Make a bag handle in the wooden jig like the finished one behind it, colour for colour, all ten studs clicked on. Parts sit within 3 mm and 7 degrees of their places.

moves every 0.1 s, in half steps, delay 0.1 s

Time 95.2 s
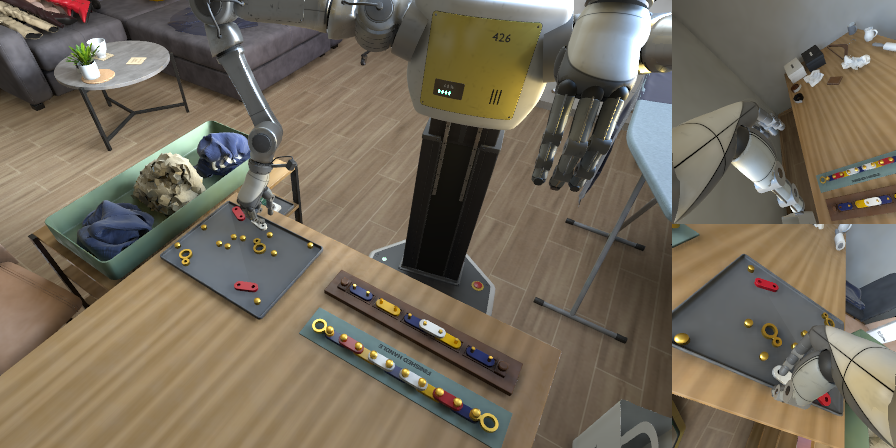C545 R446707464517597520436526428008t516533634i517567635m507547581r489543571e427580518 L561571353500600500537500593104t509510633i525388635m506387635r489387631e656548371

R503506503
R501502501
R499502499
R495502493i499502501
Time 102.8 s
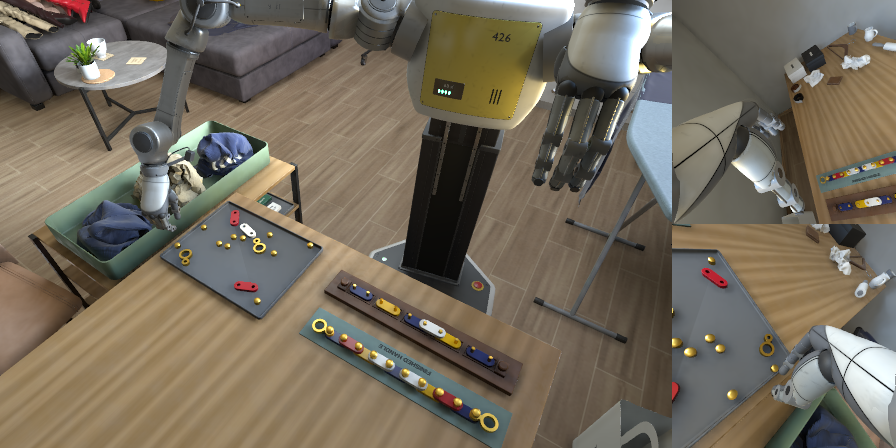C545 R384698449504597526488526404009t516533634i517568635m507547580r489543571e426581502 L561571353500600500537500593104t509510633i525388635m506387635r489387631e656548371

R493512496499490501500
hold
hold
R503496500
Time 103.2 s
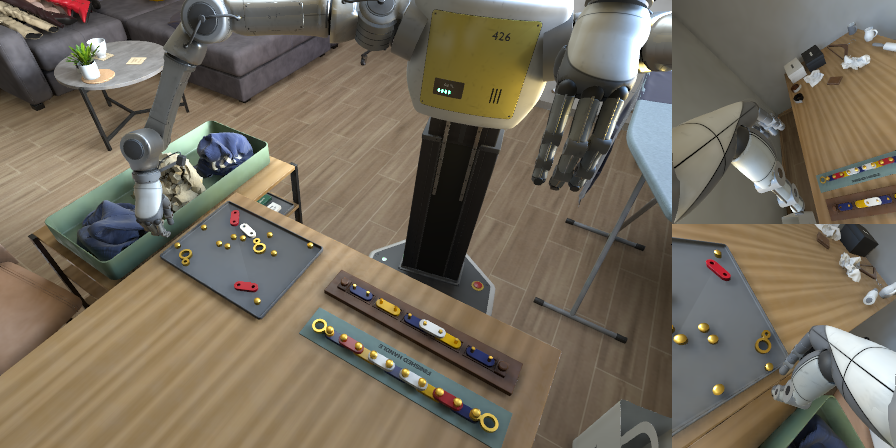C545 R382701449502597526494526404009t516533634i517568635m507547580r489543571e426584501 L561571353500600500537500593104t509510633i525388635m506387635r489387631e657548371

hold
hold
R501510499
R500522497
R501528499
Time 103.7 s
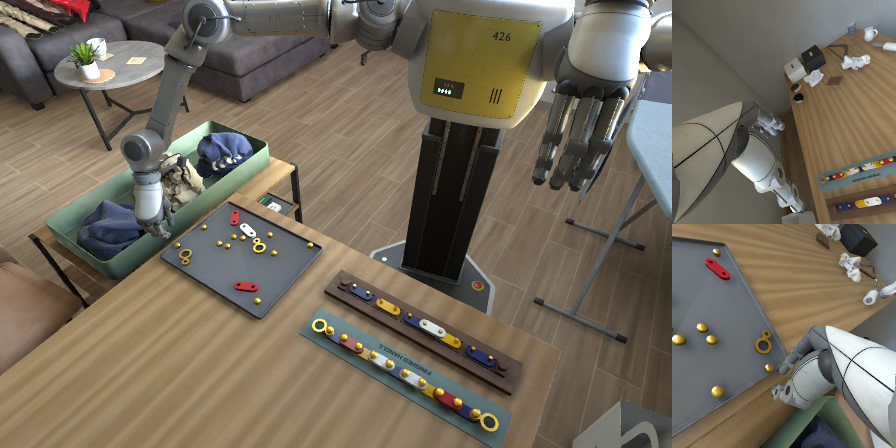C545 R382702448502597525494526404009t516533634i517568635m507547581r489543571e426585501 L561571353500600500537500593104t509510633i525388635m506387635r489387631e656548371

R503524500
R503516503
R503508503
R504504501
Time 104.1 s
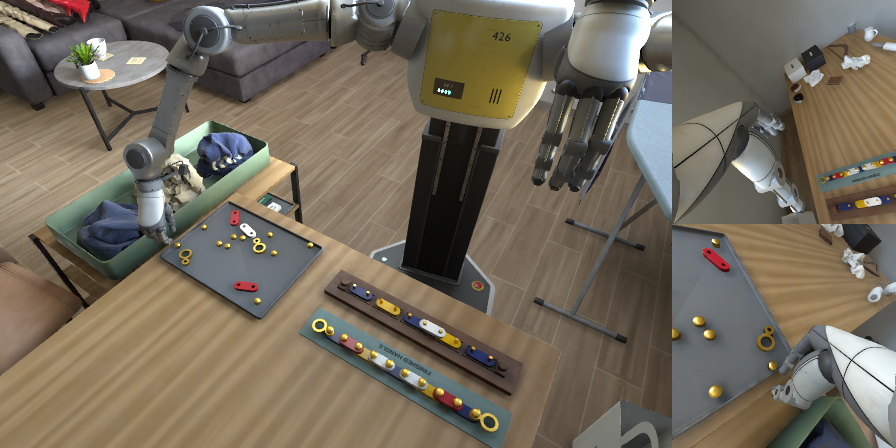C545 R382707448502597526494526404009t516533634i517568635m507547580r489543571e426590499 L561571353500600500537500593104t509510633i525388635m506387635r489387631e656548371

R503502500
R506500500
R513498498
R517498496
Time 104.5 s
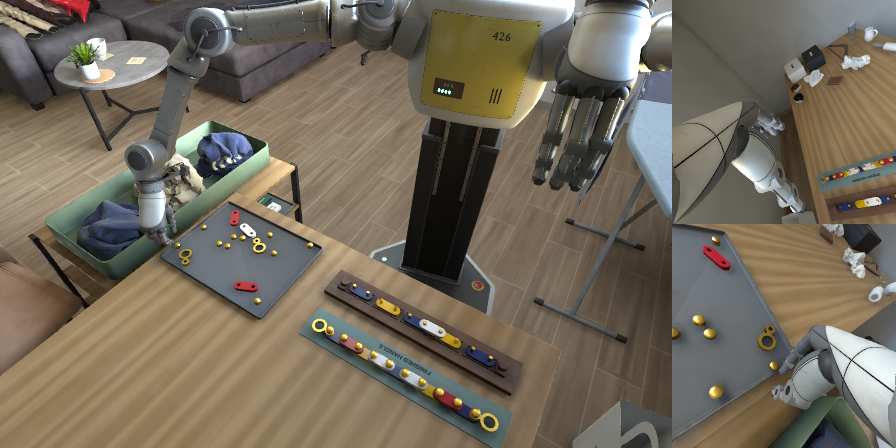C545 R382708448502597526493526404009t516533634i517568635m507547580r489543571e426591499 L561571353500600500537500593104t509510633i525388635m506387635r489387631e656548371

R518498498
R517500499
R517500499i499500501
R511494500
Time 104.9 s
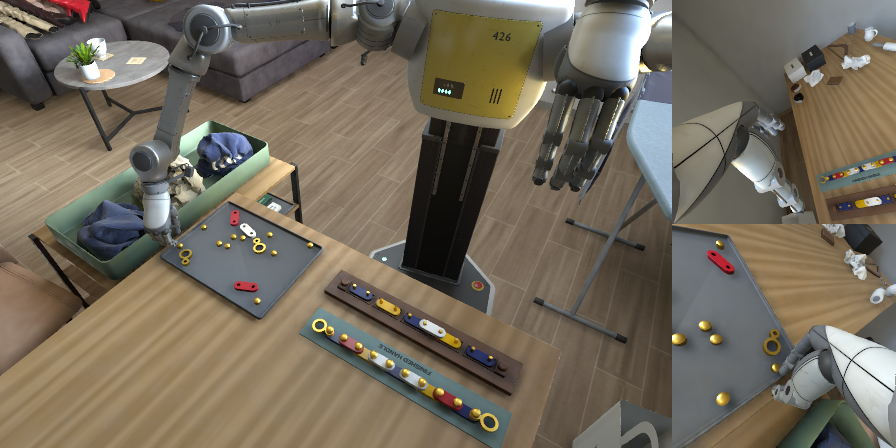C545 R386708447502597525493525404008t516533634i517568635m507547580r489543571e426590500 L561571353500600500537500593104t509510633i525388635m506387635r489387631e656548371

R506486503i499501501
R501472501
R501464501
R504474501
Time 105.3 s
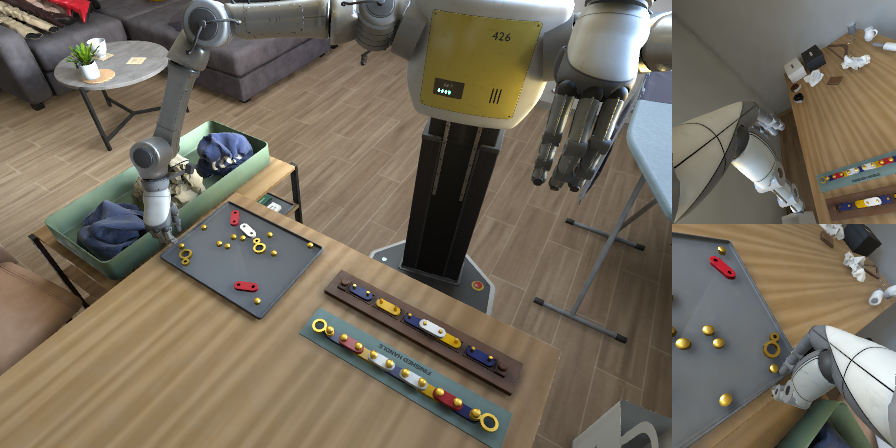C545 R387704447502597525494526404009t516533634i516568636m507547580r489543571e426585501 L561571353500600500537500593104t509510633i525388635m506387635r489387631e656548371

R501488501i500500499
hold
hold
R506494497500508500500
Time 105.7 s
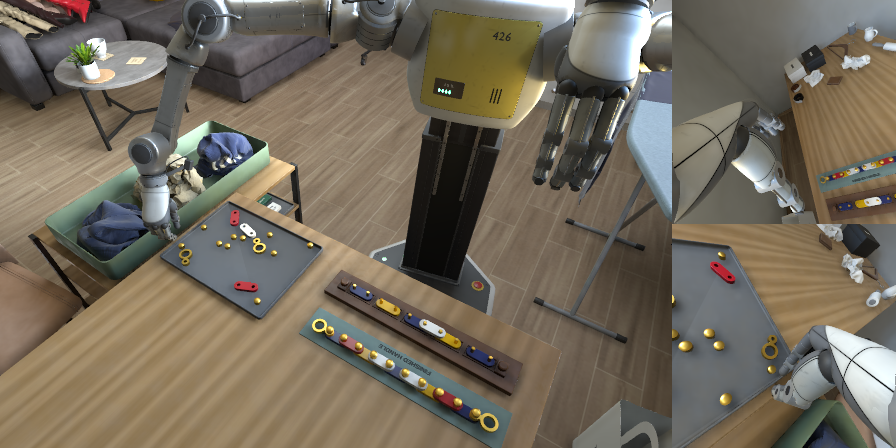C545 R386703447502597525493526404008t516533634i516568635m507547581r489543571e426584501 L561571353500600500537500593104t509510633i525388635m506387635r489387631e656548371

R512490492500518500500
R519490485500526500500
R523492481501530501500
R529494475501534501500
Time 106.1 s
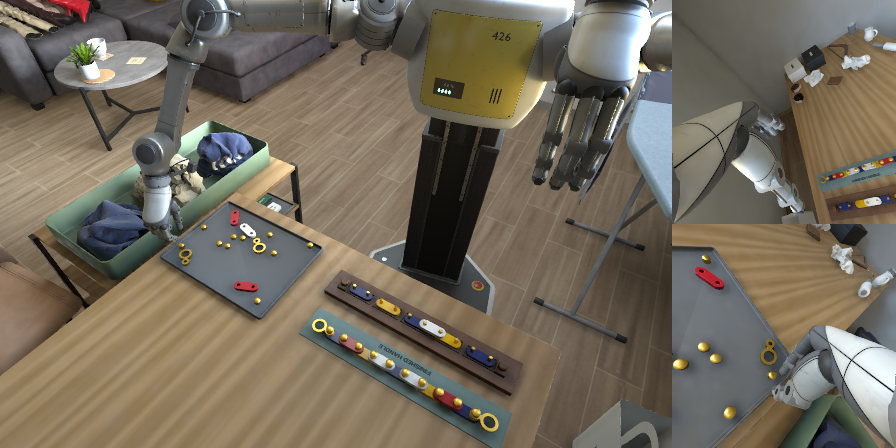C545 R389702444506597525480526406008t516533634i516568635m507547581r489543571e426582501 L561571353500600500537500593104t509510633i525388635m506387635r489387631e656548371

R531496472499534501500
R527498476499528501500
R521498484500520500500
R512498492500512500500
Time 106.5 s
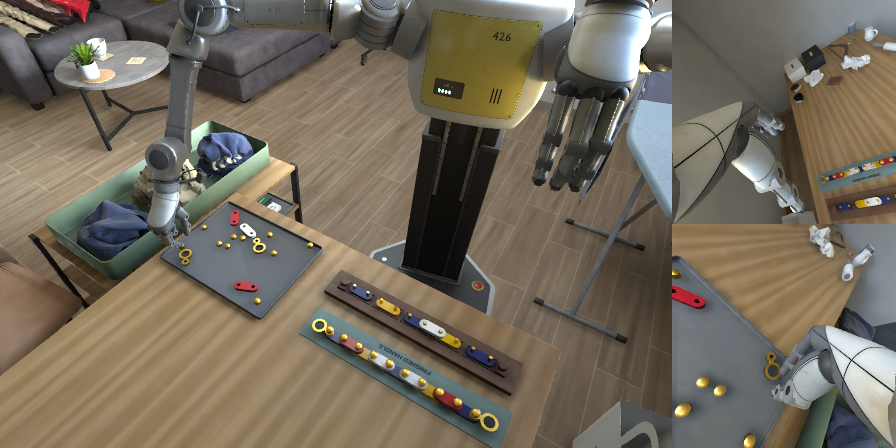C545 R395702439511597523459525412008t516533634i516568635m507547581r489543571e426578497 L561571353500600500537500593104t509510633i525388635m506387635r489387631e656548371

R507498498
hold
hold
R503510500
R504522501
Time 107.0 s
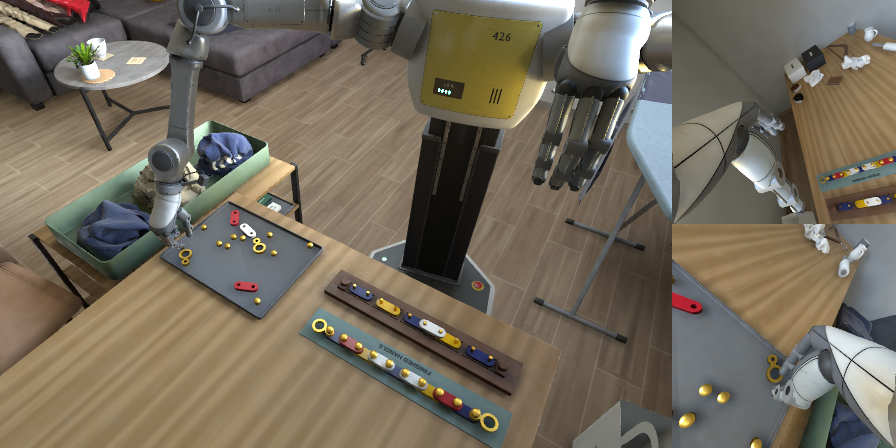C545 R396702438512597523456525414008t516533634i516568635m507547581r489543571e426577495 L561571353500600500537500593104t509510633i525388635m506387635r489387631e656548371

R503528503
R503524503
R503516503
R501510501
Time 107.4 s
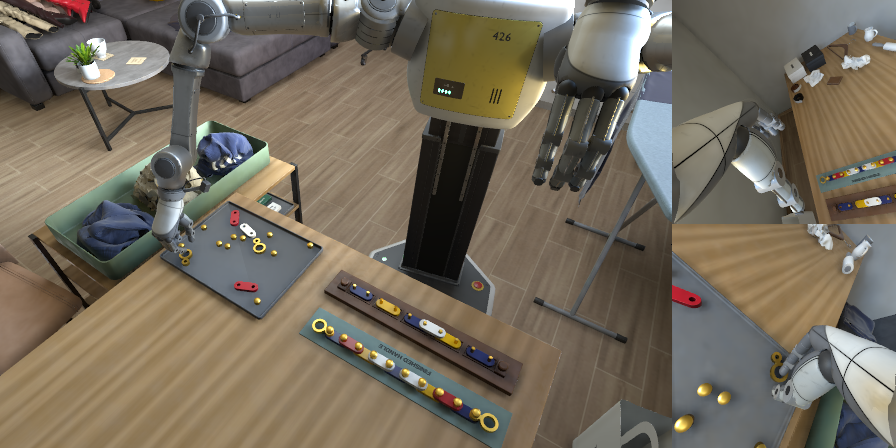C545 R396707438512597523456526414008t516533634i516568635m507547581r489543571e426582495 L561571353500600500537500593104t509510633i525388635m506387635r489387631e656548371

R503504500
R504502501
R506500505
R506498511
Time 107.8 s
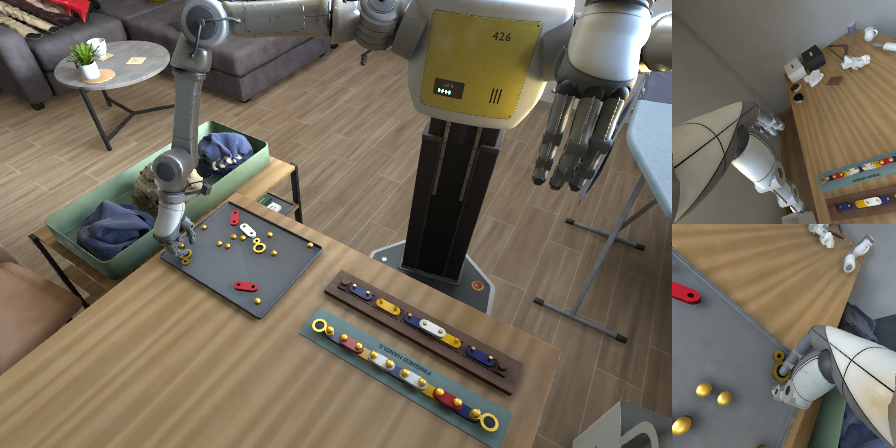C545 R396709438512597523456526414008t516533634i516568635m507547581r489543571e426584495 L561571353500600500537500593104t509510633i525388635m506387635r489387631e656548371

R506496514
R508496515
R511498518
R512496516
